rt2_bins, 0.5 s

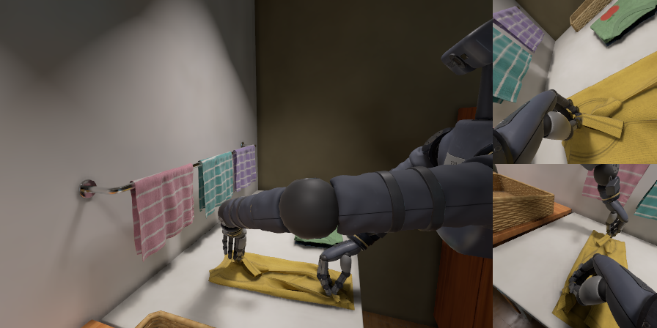R 357 81 38, -3 39 -92, 98 20 5, 0, tips 16 47 121, 19 61 126, 4 54 124, -12 51 122, -28 53 109. L 650 60 55, 9 1 -100, -33 94 -2, 0, tips 19 -48 122, 24 -60 127, 4 -51 124, -12 -49 122, -27 -51 109. Base. Camera 313 712 492, 41 -89 -18, -91 -41 -3

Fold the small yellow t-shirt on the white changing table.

0 128 123 123 134 129 128 255 128 128 128 128 128 128 128 128 128 128 128 128 128 128 128 129 116 114 128 126 124 255 129 127 127 128 128 128 128 128 128 128 128 128 128 128 128 128 128 128
